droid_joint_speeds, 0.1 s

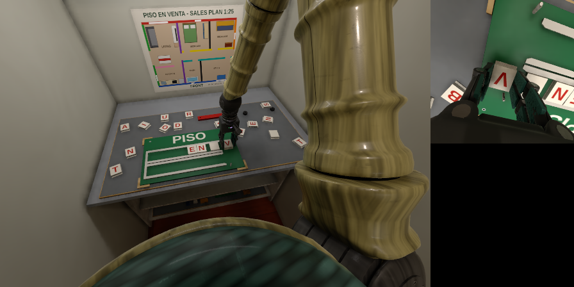R joints 141 11 -5 123 -19 -18 20, 599 -323 47, 0 -1 -100, 23 97 -1, 44. Torso joints 632. Head -25 48. Camera 122 -34 649, 61 -28 -74, -42 -91 0

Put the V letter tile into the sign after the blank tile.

[-0.03, -0.05, 0.05, 0.00, 0.03, 0.02, 0.04, 0.64, 0.000, 0.00, 0.00]
